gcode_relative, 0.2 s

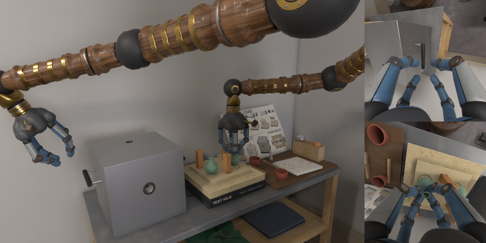R 654 -87 171, 0 0 -100, 53 85 0, 13, tips 0 -16 178, 17 0 179, 0 17 179, -16 0 179. L 718 604 299, 0 -46 -89, -71 63 -32, 47, tips 0 34 179, 34 0 178, 0 -34 178, -34 0 178. Base. Camera -170 613 600, 85 -46 -26, -49 -87 -5

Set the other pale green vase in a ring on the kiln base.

T1 G91 G1 X0.8 Y-1.0 Z-4.9 A0.0 B0.0 C0.0 S0.0
T2 G91 G1 X0.0 Y0.0 Z0.0 A0.0 B0.0 C0.0 S48.0
